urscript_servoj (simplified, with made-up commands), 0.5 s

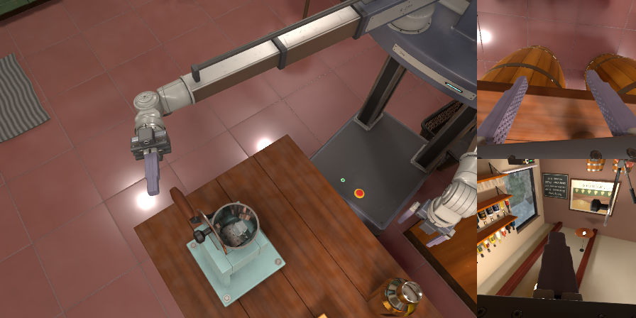R joints 16 225 232 102 -71 -88, 1010 -220 1254, 57 80 19, -82 56 11, 0. L joints 9 37 76 0 -90 -9, 557 250 971, 0 0 -100, 0 100 0, 80. Torso joints 720. Camera 1109 114 1991, -33 -31 -89, -70 72 1
right: servoj([0.2831, 0.225, 0.232, 1.7755, -1.2407, -1.5306])
right: rq_move(255)
left: servoj([0.1577, 0.037, 0.076, -0.0005, -1.5715, -0.1576])
left: rq_move(0)
set_torso([0.720])

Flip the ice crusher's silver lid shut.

right: servoj([0.1843, 0.205, 0.212, 1.7295, -1.0522, -1.2185])
